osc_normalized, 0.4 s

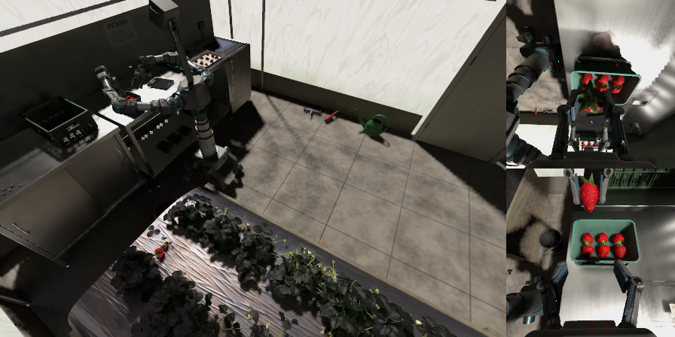R 502 155 355, 0 70 -71, 100 0 0, 76. L 504 302 370, 0 -30 -95, 100 -2 0, 38. Base. Camera -1205 1267 1360, 31 -57 -76, -88 -47 -1

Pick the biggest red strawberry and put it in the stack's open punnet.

[0.000, 0.000, 0.000, 0.000, 0.000, 0.000, -0.58, 0.000, 0.000, 0.000, 0.000, 0.000, 0.000, 0.23, 0.176, -0.023, -0.038]
